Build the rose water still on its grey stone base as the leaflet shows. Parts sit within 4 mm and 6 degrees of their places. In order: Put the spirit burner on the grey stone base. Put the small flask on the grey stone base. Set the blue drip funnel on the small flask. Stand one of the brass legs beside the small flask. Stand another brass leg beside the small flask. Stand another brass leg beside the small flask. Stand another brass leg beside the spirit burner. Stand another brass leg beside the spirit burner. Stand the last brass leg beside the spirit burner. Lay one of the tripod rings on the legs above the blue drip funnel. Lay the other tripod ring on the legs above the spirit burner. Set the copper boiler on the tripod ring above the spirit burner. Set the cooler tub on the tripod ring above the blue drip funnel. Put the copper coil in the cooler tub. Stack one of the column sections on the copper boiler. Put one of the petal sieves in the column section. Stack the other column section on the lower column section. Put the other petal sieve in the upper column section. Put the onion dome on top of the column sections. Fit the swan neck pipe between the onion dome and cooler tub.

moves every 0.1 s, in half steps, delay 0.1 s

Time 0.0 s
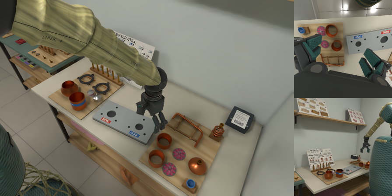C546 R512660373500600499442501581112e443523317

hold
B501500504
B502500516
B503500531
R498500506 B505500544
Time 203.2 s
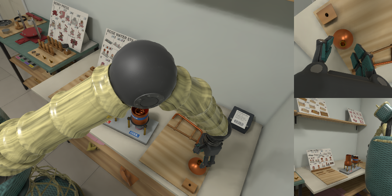C546 R573699351499600500479500598053e503553316

R500538500
R497530499
R498518501
hold
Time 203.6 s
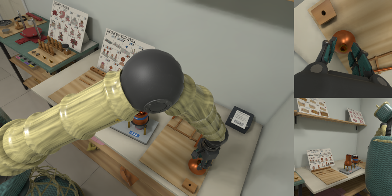C546 R573707351499600500479500598045e506557317

hold
R497498499499500498464
hold
R498498501
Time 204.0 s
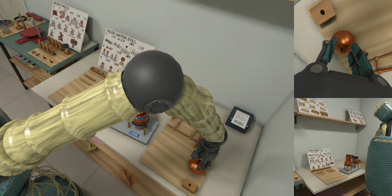C546 R573708351500600499479501598029e506557318

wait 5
R500498500
hold
R500498500
hold
hold
R498480501
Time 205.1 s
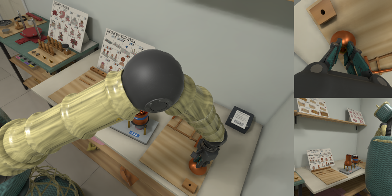C546 R573708351500600499479501598017e506557318

R498458501
R492430506
R481408512e458448483
R466400522500500500500e449440487
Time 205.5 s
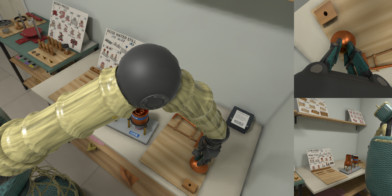C546 R573697352500600500479500598017e499548316

R448406531e445440500
R434416544
R425428553
R419442555
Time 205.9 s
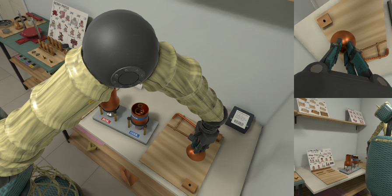C546 R562678359501600500479500598017e484534319

R416454557
R417460556e454468514
R423464553e451468513
R422466551e446466517
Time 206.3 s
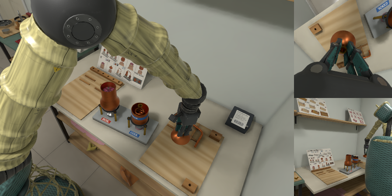C546 R543668371501600499479501598017e472525324

R416460556e443466518
R412454558e439468520
R412456558501500502500e439470520
R416460557
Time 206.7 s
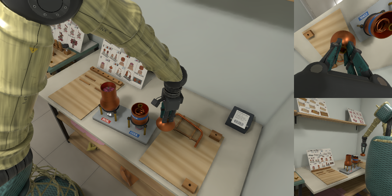C546 R525659383501600499479501598017e458517329

R419462555
R417458556
R414456557
R414458557e442480508
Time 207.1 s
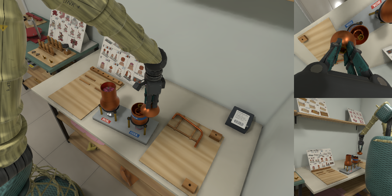C546 R507651396500600500480500598017e443512334

R416460557
R417460556
R416458558e426486521
R416458558e397488545
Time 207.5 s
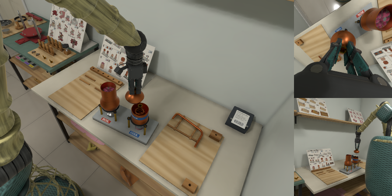C546 R489642408500600500480500598017e428508337

R417462556e375494563
R421474554e388500558
R428490549e420506542
R450514535e460508533
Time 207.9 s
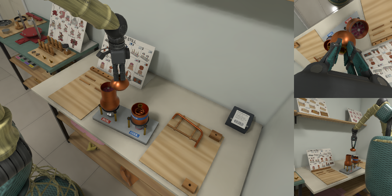C546 R471636420501600500480500598017e404508349

R473536518e495508528
R491538508e511506521
R497524503e510504513
R498510501e507502506
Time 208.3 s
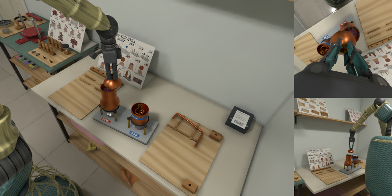C546 R466642424500600500480500598017e404509354

Re501500502
hold
hold
hold
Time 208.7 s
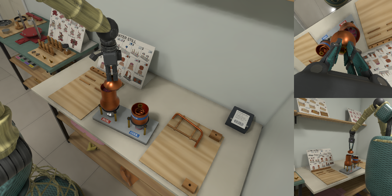C546 R465643424500600500480500598017e404509355

hold
hold
R499500498
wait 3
R492502506
R484506509
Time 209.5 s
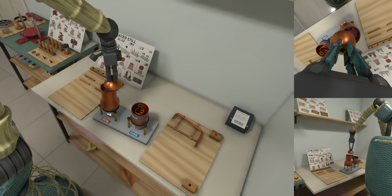C546 R465643424500600500480500598017e404510355

R479508511
R478510514
R480510513
R481510512
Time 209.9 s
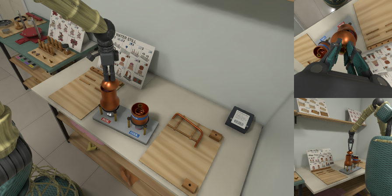C546 R460646427500600500480500598017e402510358

R486510508
R490508507
R495508504
R498510501
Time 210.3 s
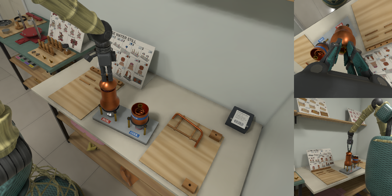C546 R458648428500600500480500598017e402511360

R499512498
R500512500
R500508500
hold
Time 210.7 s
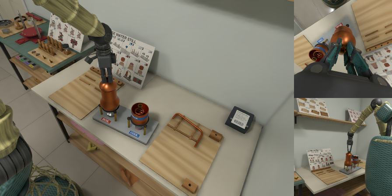C546 R458651428500600500480500598017e403512361

hold
R500498500
hold
hold
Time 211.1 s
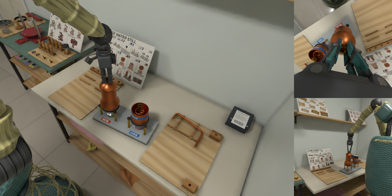C546 R458651428500600500480500598017e403512361

hold
R500500500500500500517
hold
R499502498
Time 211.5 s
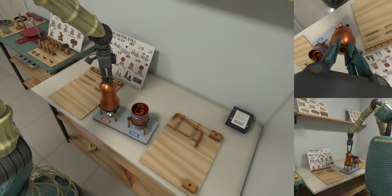C546 R458651428500600500480500598034e403512361

hold
R498500501
hold
hold
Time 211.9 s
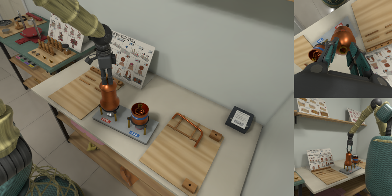C546 R458651428500600500480500598034e403512361

R500482500
R502460499
R508438499502496499500
R518428496500490500503
